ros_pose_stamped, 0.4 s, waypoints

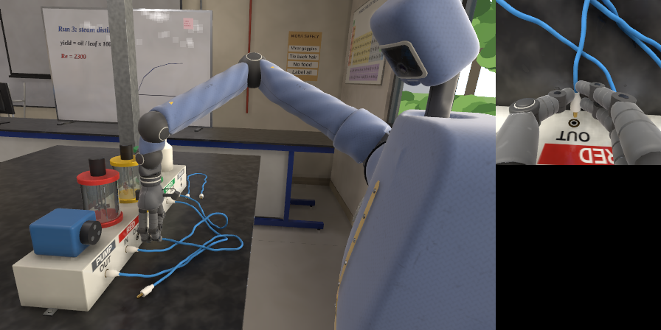R 747 -78 955, 0 -1 -100, -28 96 -1, 4, tips 0 -17 176, 15 4 177, -15 13 177. Base. Camera 193 603 1446, 32 -90 -28, -94 -35 4
pose: {position: {x: 0.7471, y: -0.0779, z: 0.9551}, orientation: {x: 0.144, y: -0.990, z: 0.003, w: 0.002}}
gripper: {position: 0.0036}
thumb: {thumb_x: 0.0000, thumb_y: -0.0173, thumb_z: 0.1760}
index: {index_x: 0.0152, index_y: 0.0045, index_z: 0.1769}
middle: {middle_x: -0.0152, middle_y: 0.0132, middle_z: 0.1774}
base: {forward: 0.0000, left: 0.0000, turn_left: 0.000}

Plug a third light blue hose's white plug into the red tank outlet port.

pose: {position: {x: 0.7635, y: -0.0739, z: 0.9543}, orientation: {x: 0.144, y: -0.990, z: 0.003, w: 0.003}}
gripper: {position: 0.0000}
thumb: {thumb_x: 0.0000, thumb_y: -0.0028, thumb_z: 0.1697}
index: {index_x: 0.0152, index_y: -0.0050, index_z: 0.1725}
middle: {middle_x: -0.0152, middle_y: 0.0028, middle_z: 0.1732}
base: {forward: 0.0001, left: 0.0000, turn_left: 0.000}
